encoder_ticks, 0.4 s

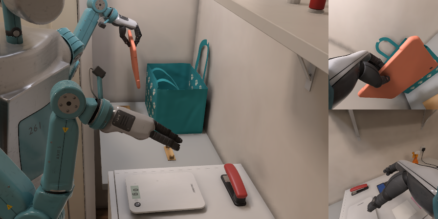R joints 46 2 -20 139 19 -110 73, 470 -46 1097, 24 72 -65, 96 -29 4, 96, tips 15 -12 123, 21 106 124, 4 106 125. L joints -29 41 108 108 66 -97 -25, 125 706 1063, 11 27 -96, -85 -47 -23, 8, tips 15 -35 123, 24 -58 125, 6 -59 125. Torso joints 269. Base. Camera 674 -755 1530, -23 87 -44, 96 29 7
2573,2070,1825,3628,2261,792,2878,96,15,-12,123,21,106,124,4,106,125,1723,2514,3276,3276,2800,948,1768,8,15,-35,123,24,-58,125,6,-59,125,269,0,0,2048

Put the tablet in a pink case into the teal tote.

2573,2071,1826,3629,2261,792,2878,96,15,-12,123,21,106,124,4,106,125,1663,2711,3277,3132,2793,923,1810,0,19,-57,115,21,-43,119,5,-47,118,269,0,0,2048
